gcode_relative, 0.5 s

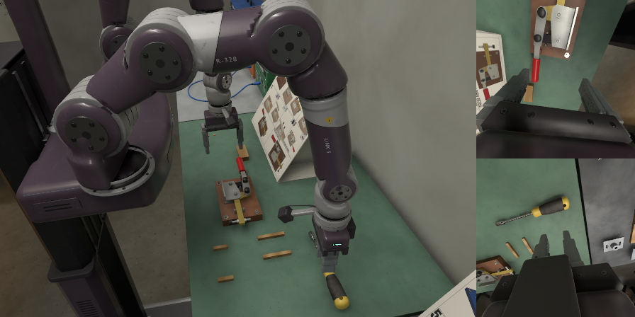R 439 -257 134, 1 0 -100, -12 -99 0, 29. L 279 199 149, 0 -1 -100, -100 -1 0, 94. Base. Camera 213 -693 758, 10 80 -59, 99 -16 -6

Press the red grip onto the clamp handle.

T1 G91 G1 X0.5 Y0.0 Z-0.2
T2 G91 G1 X-0.2 Y-0.6 Z0.3
